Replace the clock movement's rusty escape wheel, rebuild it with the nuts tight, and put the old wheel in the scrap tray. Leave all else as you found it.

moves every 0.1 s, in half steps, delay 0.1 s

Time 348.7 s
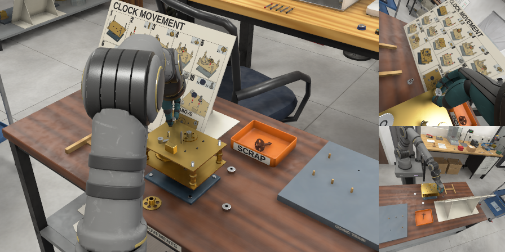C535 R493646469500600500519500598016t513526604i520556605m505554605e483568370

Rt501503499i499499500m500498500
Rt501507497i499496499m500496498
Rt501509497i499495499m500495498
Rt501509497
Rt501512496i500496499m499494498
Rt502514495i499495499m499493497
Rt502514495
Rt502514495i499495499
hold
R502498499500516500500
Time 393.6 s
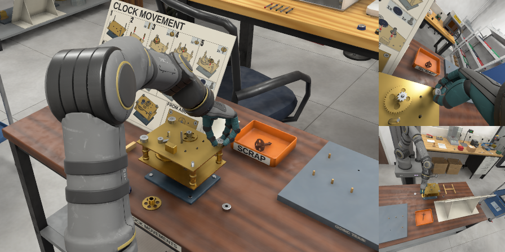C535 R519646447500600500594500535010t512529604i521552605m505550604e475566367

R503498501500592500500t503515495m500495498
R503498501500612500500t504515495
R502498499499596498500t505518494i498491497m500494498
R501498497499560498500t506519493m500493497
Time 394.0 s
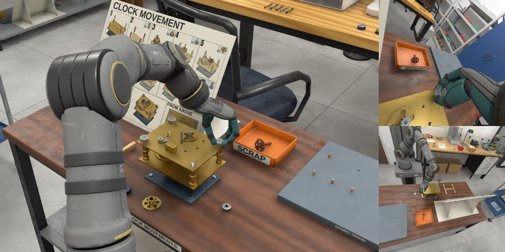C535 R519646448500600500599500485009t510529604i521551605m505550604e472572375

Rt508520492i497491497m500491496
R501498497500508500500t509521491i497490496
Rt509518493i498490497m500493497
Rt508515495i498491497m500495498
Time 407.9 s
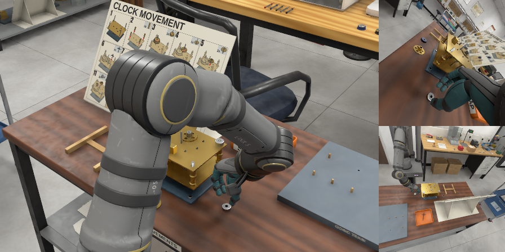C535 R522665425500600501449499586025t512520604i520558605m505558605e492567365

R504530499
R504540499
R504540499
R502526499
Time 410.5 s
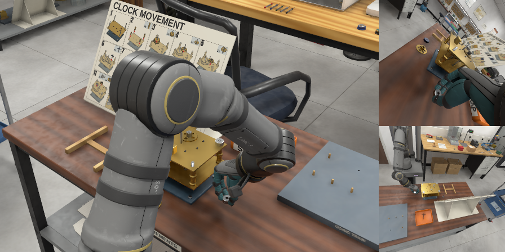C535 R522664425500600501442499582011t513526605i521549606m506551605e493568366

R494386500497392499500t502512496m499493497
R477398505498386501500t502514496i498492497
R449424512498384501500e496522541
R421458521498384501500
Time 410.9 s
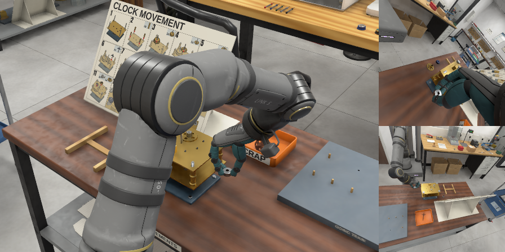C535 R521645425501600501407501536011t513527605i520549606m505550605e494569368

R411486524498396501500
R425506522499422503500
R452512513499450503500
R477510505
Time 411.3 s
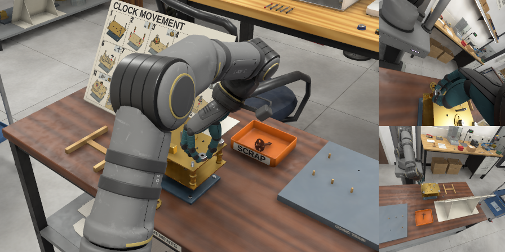C535 R508641429501600500403501475010t513527605i520549606m505550605e492573375

Rt501511497i499493498m500495498
Rt501509497i499494498
R500500500
Rm500496498
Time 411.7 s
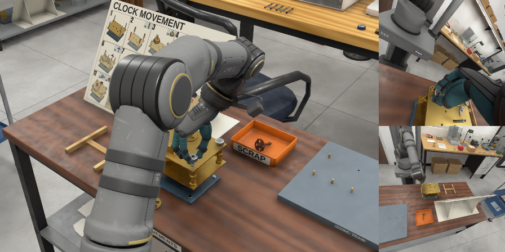C535 R504642429500600500406500465011t512526605i521549606m505550605e491574376

hold
hold
R502500499
R502502499
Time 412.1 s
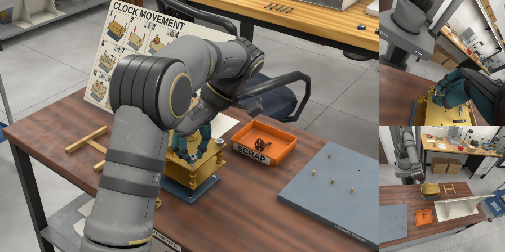C535 R504642430500600500406500465011t512526604i520549606m505550605e491574376

R502506499
R502510499
R502512499
R502514499
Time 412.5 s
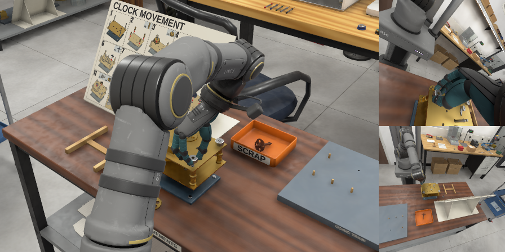C535 R504643430500600500406500465011t512526604i520549606m505550605e491574377

R502512499
hold
hold
hold
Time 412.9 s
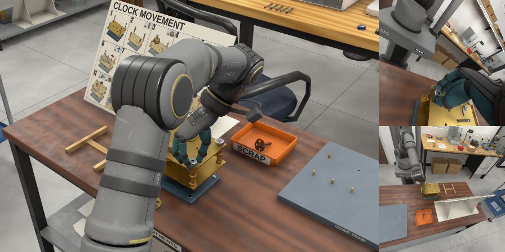C535 R504645430500600500406500465011t512526604i520549605m505550605e491574377

R501500497502544499500
R501500497502588499500
R501498497500624500500
R502498499500634500500
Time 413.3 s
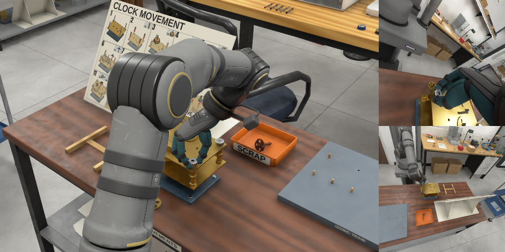C535 R504645430501600500400501494010t511526604i520548605m505550605e491572374

R502498499500638500500t503512497i498494498m500494498
R501500497500638500500t503513496i498493497
R501500497501636502500m500493497
R501500497503634501500
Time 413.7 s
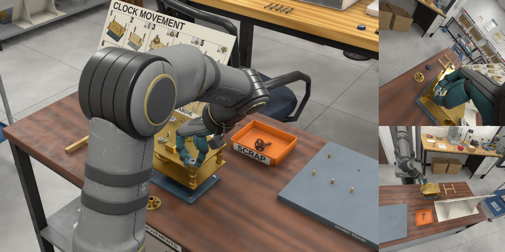C535 R504645430501600499426501568010t511527604i520548605m505551605e487564359

R503500497502622499500t504513496
R503500497500610500500
R503500497500598500500
R501500497500586500500
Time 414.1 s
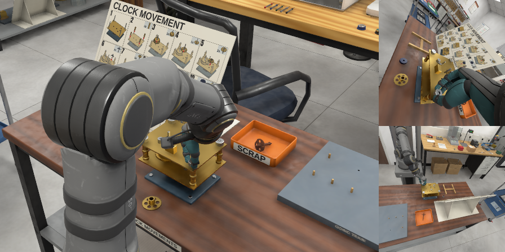C535 R504645430500600499488501599010t512528604i520550605m505552605e481560344

R501500497502576499500t503511497i498490497
R501500497502568499500
R499500498502566499500
R499500498500570500500
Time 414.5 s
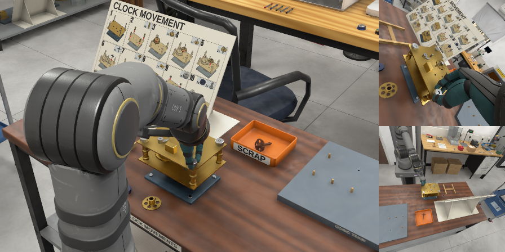C535 R504645430499600500533501595010t513528604i521550606m505552605e479559339

R502500499499578498500
R502500499499582498500
R502498499499596498500
R502498499501614497500
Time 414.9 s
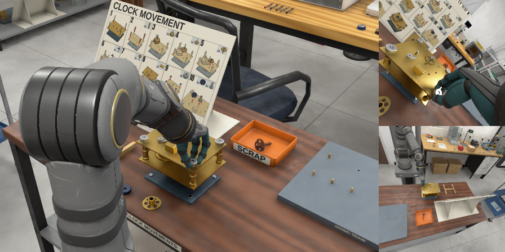C535 R504645430499600500570501571010t513528604i521550606m505552605e477559341

R504498499501628497500
R502498499501634497500
R502498499499636498500
R502498499497636499500
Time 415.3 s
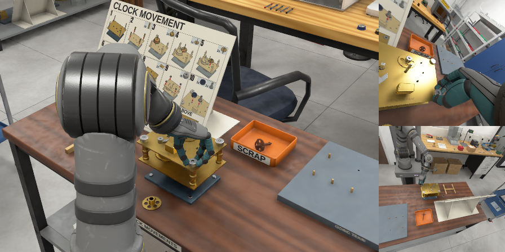C535 R504645430499600501600501495010t513527605i521549606m505550605e483563358

R502498499497636499500
R502500499499636498500
R502500499499604498500
R502500499500562500500t501512497i498492497m500494498
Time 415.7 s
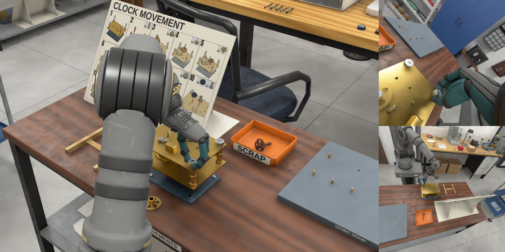C535 R504645430500600500574500432010t513527605i521549606m505550605e486569371

Rt501505499i499497499m500498499
R499500498501504502500t501500500i500501500m500501500
R499500498500468500500t501499500m500501500
R499500498500424500500t501498500i500502500m500502500
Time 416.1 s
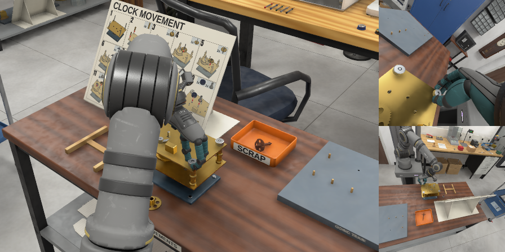C535 R504645430500600500561500421012t512526605i521550606m505551605e488572375

R501498497500386500500t500498500i500502500m500502500
R502498499500370500500t500496500i500504500m500504500
R500498500500364500500i499507500m500505500
R501498497500364500500t500499499i499505499m500503500
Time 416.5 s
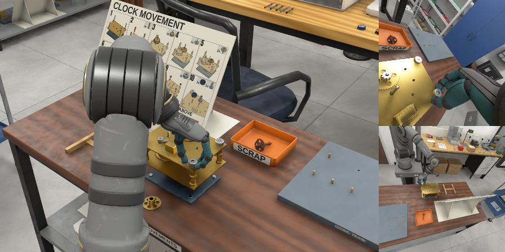C535 R504646430499600500596501472019t513522605i521553606m505554605e485566365

R499500498500364500500i499502499
R501500496500364500500
R501500497500376500500
R501498497500394500500
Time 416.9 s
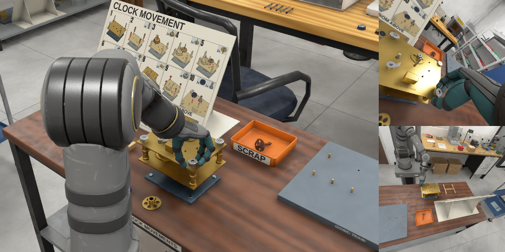C535 R504646429499600499587501550022t513522604i520557605m505556605e479560348

R502498499500408500500
R503498501503418501500
R504498501503424501500
R504498501502430499500
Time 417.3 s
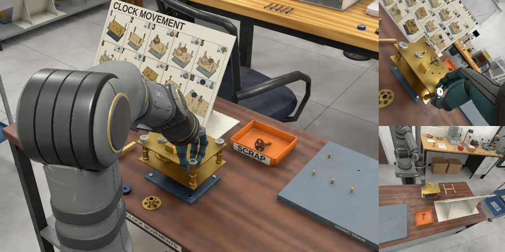C535 R503646429499600499543501590022t513522604i520557605m505557605e477559339

R504498501502432499500
R503498501500430500500
R503498501500420500500
R501498502503412501500
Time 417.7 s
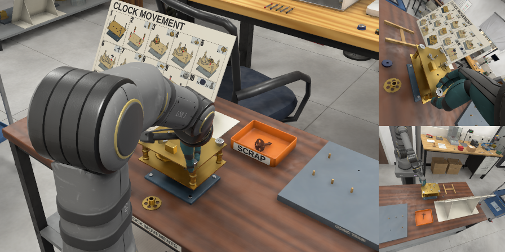C535 R504646429500600499510501599022t513522604i520557605m505557605e479559340

R501498504503400501500
R501498504503386501500
R503498503503374501500
R503498501501366502500
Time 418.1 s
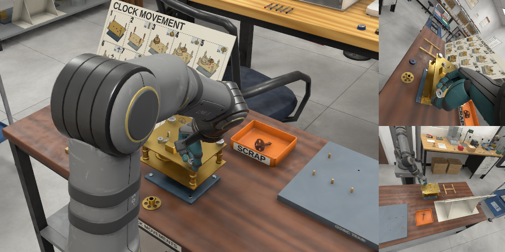C535 R504645429501600499452501588022t513522604i520557605m505557605e483560348

R504500499501362502500e532540605
R504500499500362500500
R502502499498362501500
R502500499498364501500
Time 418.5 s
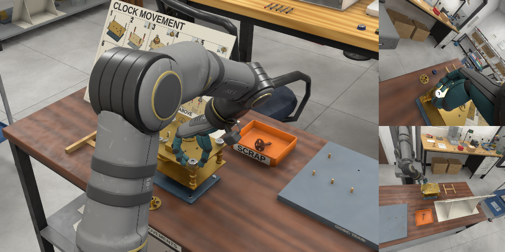C535 R504645430501600501401501517022t513522604i520557605m505556605e489568369

R502500499498384501500t500504500i500496500m500495500
R502500499499428503500
Rm500495500
R501500497500492500500t500498500i500496500m500495500
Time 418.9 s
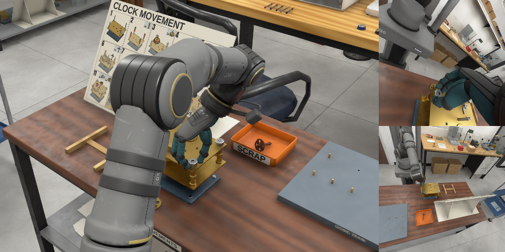C535 R504645430500600500406500467016t513525604i520554605m505552605e491574376

Ri500496500m500495500
Ri500496500m500500499
R502500499500500500500i500496500m500501499
hold
Rt500505499i499499499m500496499
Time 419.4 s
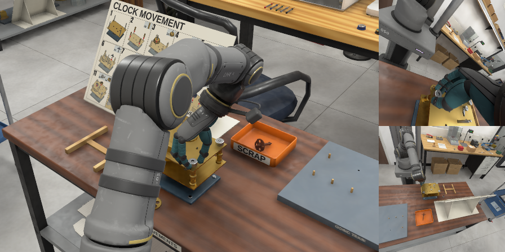C535 R504646429500600500406500465015t513523604i520549605m505551605e491574377

Rt500508499i499498499m500494499
Rt500506499m500495499
Rt500506499i499497499
Rt500507498i499496499m499495498
Rm499494498
hold
Rt500507498
hold
R502498499500520500500
R502498499500562500500
R502500499500602500500
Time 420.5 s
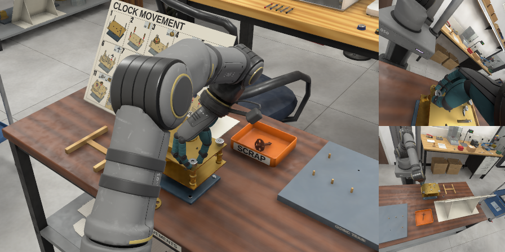C535 R504646429500600500406500467012t513525604i519549605m505549606e491574377

R502500499500626500500e476452430
R502498499500634500500t500509498m500493497
R502498499500638500500t500510497i500495498m500492496
R504498499502638499500t501511497
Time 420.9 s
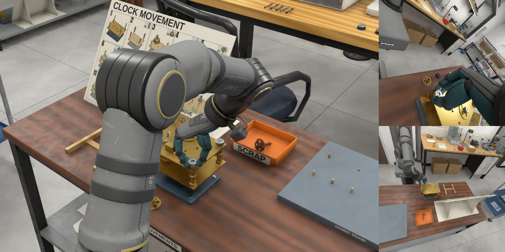C535 R504646430501600500405501531012t513525604i519549605m505550606e488567366

R503500497502638499500
R503500497502630499500
R503500497501618502500
R503500495500606500500
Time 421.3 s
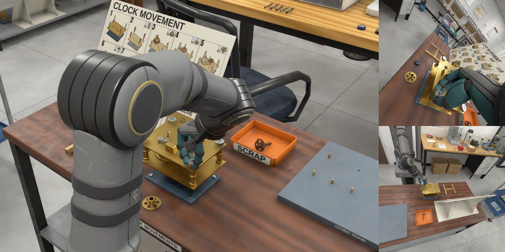C535 R504646430501600499455501590011t512526604i520548605m505550606e483560349

R503500495500594500500
R503498497502582499500t501508498i498494498m499489495
R501498497502572499500t501507498
R501498497502568499500
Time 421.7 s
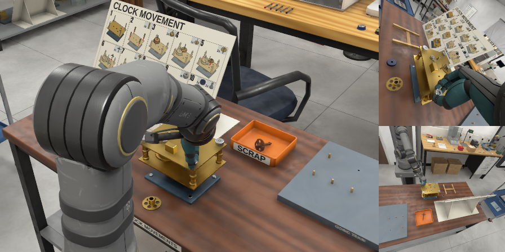C535 R504646430500600499512501599011t513528603i521550605m505552606e480559340

R501500497502568499500
R501500497499574498500
R503500497499580498500
R503498497499588498500t500507498
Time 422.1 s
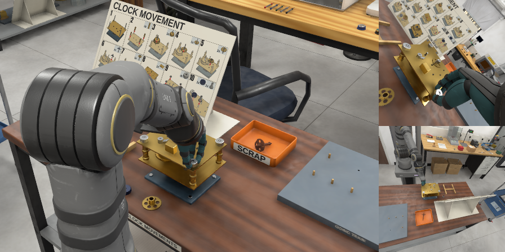C535 R504646430499600500550501587011t513527604i520550605m505551606e477559340

R503498497501604497500
R503498497501620497500
R501498497501632497500
R501498497499636498500
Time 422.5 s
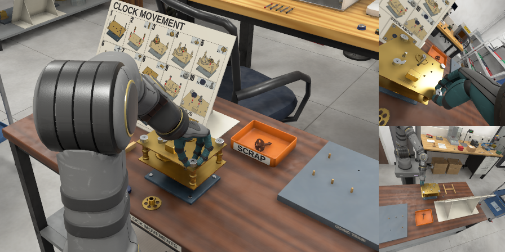C535 R504646430499600500589501546011t514527604i520550605m505551605e479560347

R501498496499638498500
R499498496497638499500
R499498496497638499500t499509497i499495498
R499498498497626499500
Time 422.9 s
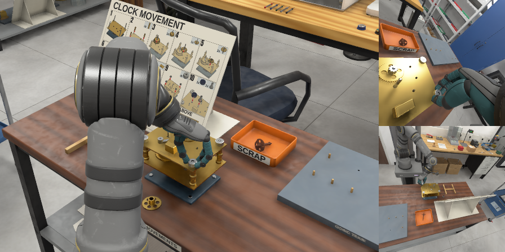C535 R504646430499600501595501468011t514526604i520549605m505550605e484565364

R499498498497588499500
Rt499507498i499497499m500494497
Rt500502500i500499500m500498500
R497498499500492500500t500499500i500501500m500501500
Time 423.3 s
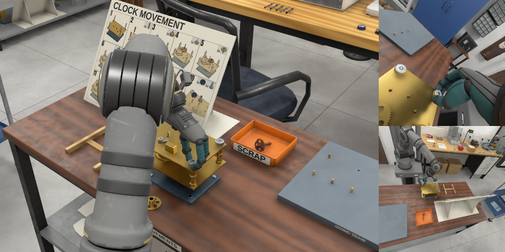C535 R505646430500600500562500421011t514526604i520549605m505549605e487572375

R499500498500450500500t500499500i500501500m500501500
R499500498500408500500t500498500i500502500m500502500
R499498498500376500500t500497500i500502500m500502500
R499498498500366500500t500497500i500502500m500503500
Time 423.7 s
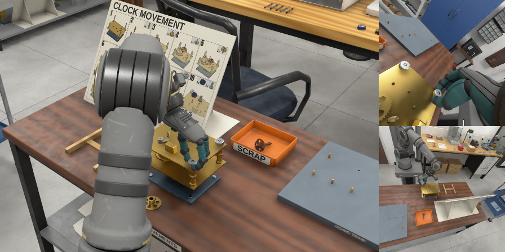C535 R504646430500600500577500436015t514524604i520552605m505551606e485569372

R499498498500362500500t500499500i500502500
R501498497498362501500t500501500i500502500m500502500
R501498497498364501500t499501500i500503500m500503500
R501500497500368500500
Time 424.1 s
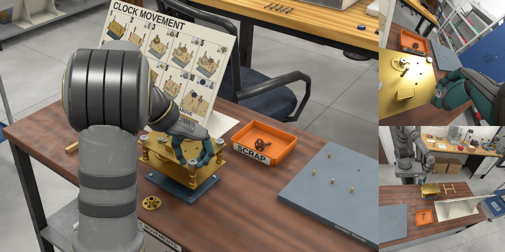C535 R504646430499600500599501511020t514522604i520554605m505554606e481562355

R501500497500384500500t499500500
R501498497502400499500
R502498499503412501500
R504498501503420501500
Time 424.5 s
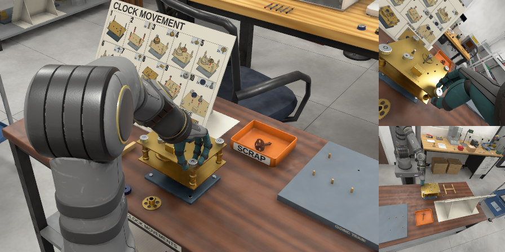C535 R504646429500600499568501573022t513522604i520556605m505557606e477559342

R504498501502426499500
R504498501502430499500
R504498501500432500500
R503500501500426500500
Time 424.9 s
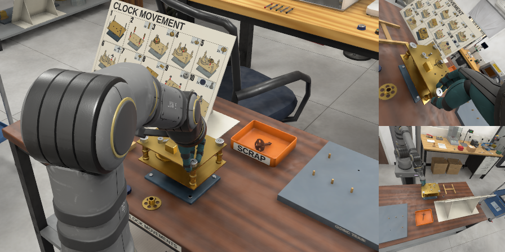C535 R504646429500600499530501595022t513522604i520557605m505557606e478559339

R501498502500418500500
R501498502503408501500
R501496504503394501500
R503498503503380501500
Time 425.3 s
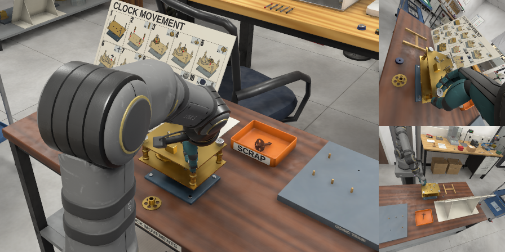C535 R504646429500600498485502599022t513522604i520557605m505557606e481559343

R503498503503370501500
R503500501501364502500
R502500499501362502500
R501500497498362501500
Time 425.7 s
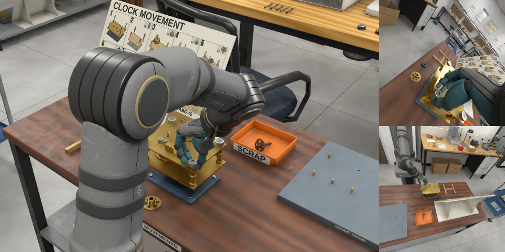C535 R504645430501600500423500564022t513522604i520557605m505557606e485563358

R501500497498364501500
R502500499498368501500t500501500i500498500m501497499
R502500499499400503500t500505500i500495500m501494499
R502500499i500495500
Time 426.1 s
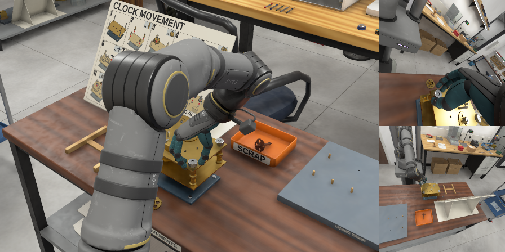C535 R504645429501600500401501489021t513522604i520556605m505556606e490571373

R502500499500480500500i500494500m500495500
Rt500499500i500494500m499500500
Ri500494500
R502500499500500500500t500502499i499499499m500498499
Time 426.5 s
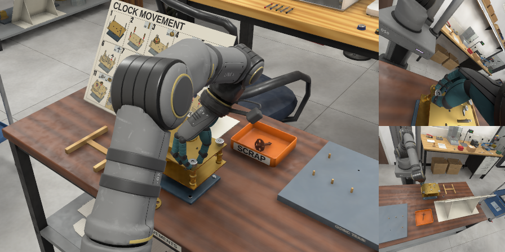C535 R504646430500600500406500465013t513525605i521550606m506552606e491574377

Rt500507499i499497499m500496499
Ri499497498
Rt500508498i499496498
R502500499500504500500t501509497i499495498m500495498
R502500499500536500500
R499498498500580500500e488470462
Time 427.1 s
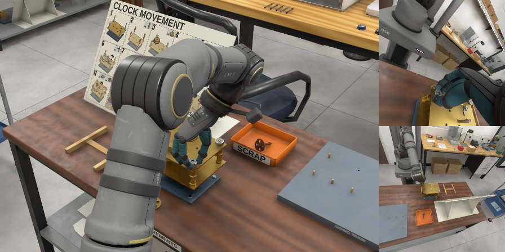C535 R504646430500600500406500465011t513526604i520549605m505551605e491574377

R499498498500614500500
R499498498500630500500
R501498497500636500500t501511497m499494498
R501498497502636499500t502512496i498495498
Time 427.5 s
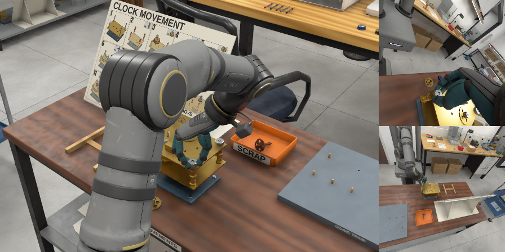C535 R504646430501600500402501519011t512526604i520548605m505551605e489568369

R501498497502636499500t502513496i498494498m500493497
R502498499502636499500
R502498499501626502500m500493497
R501500497500612500500
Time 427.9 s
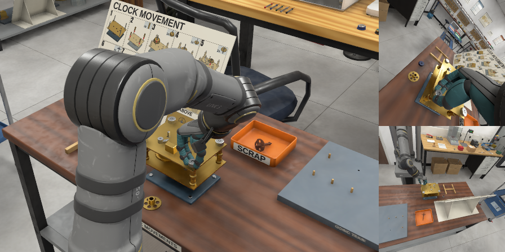C535 R504646430501600499446501584010t512527604i520549605m505551605e483561352

R501500497500600500500
R501498497501586497500
R501498497502576499500t502510497i499492497m500491496
R501498497502568499500
